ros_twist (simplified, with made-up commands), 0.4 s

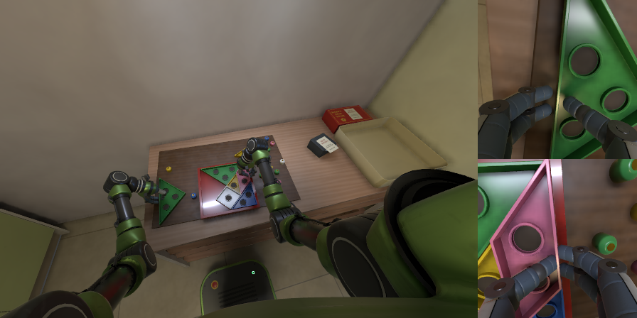R 573 -196 57, -1 -18 -98, -5 -98 18, 0, tips 0 -7 144, 12 7 146, -12 7 146. L 561 291 33, 0 -8 -100, 2 -100 8, 12, tips 0 15 145, 12 -14 146, -12 -13 146. Base. Camera 106 -18 868, 58 -15 -80, -25 -97 0

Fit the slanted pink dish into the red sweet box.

right_twist: {linear: {x: 0.000, y: -0.001, z: -0.016}, angular: {x: 0.00, y: 0.00, z: 0.00}}
right_gripper: {position: 0.000}
right_thumb: {thumb_x: 0.000, thumb_y: 0.000, thumb_z: 0.000}
right_index: {index_x: 0.000, index_y: 0.000, index_z: 0.000}
right_middle: {middle_x: 0.000, middle_y: 0.000, middle_z: 0.000}
left_twist: {linear: {x: 0.000, y: 0.000, z: 0.000}, angular: {x: 0.00, y: 0.00, z: 0.00}}
left_gripper: {position: 0.011}
left_thumb: {thumb_x: 0.000, thumb_y: 0.000, thumb_z: 0.000}
left_index: {index_x: 0.000, index_y: 0.000, index_z: 0.000}
left_middle: {middle_x: 0.000, middle_y: 0.000, middle_z: 0.000}
cmd_vel: {linear: {x: 0.000, y: 0.000}, angular: {z: 0.000}}
